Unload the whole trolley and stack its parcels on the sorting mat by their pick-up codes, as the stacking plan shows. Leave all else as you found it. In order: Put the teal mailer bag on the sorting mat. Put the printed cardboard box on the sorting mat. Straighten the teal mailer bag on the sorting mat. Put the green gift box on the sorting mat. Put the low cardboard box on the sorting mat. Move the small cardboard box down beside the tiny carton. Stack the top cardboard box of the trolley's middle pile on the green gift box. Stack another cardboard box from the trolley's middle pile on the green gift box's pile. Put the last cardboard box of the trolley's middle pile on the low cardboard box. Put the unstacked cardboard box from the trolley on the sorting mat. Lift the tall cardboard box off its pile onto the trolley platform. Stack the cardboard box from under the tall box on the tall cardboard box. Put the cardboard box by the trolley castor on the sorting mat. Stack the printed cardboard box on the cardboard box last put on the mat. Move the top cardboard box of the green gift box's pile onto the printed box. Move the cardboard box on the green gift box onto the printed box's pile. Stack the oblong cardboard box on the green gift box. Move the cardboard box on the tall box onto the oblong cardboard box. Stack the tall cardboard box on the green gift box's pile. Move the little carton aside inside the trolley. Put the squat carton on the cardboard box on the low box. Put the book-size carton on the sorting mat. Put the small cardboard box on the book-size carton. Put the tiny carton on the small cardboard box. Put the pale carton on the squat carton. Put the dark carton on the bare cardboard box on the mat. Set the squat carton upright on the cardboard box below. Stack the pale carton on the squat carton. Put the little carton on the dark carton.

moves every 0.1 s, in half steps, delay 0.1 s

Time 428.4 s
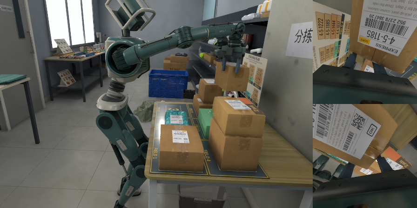C520 R598547521497600497574500432063e529505498 L611547567537593507407537494044e534508612

R496466513 L488466474498498499500
R496480518 L491480478
hold
hold
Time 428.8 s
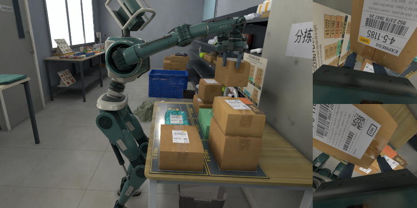C520 R598543520498600497574500433063e529504499 L611543567537593507408537493044e534506610

R498496519
B500499500
R497494521500494500504 B500496500
B500490500
B500484500
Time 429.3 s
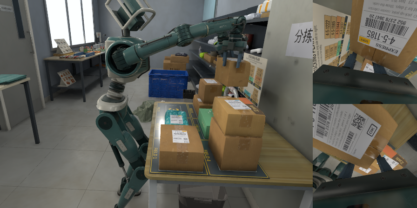C520 R598543519497600496575500433063e529504498 L611543565537593507408537493044e534506608

R497498516503494499500 B500477500
B500473500
B500469500
B500467500
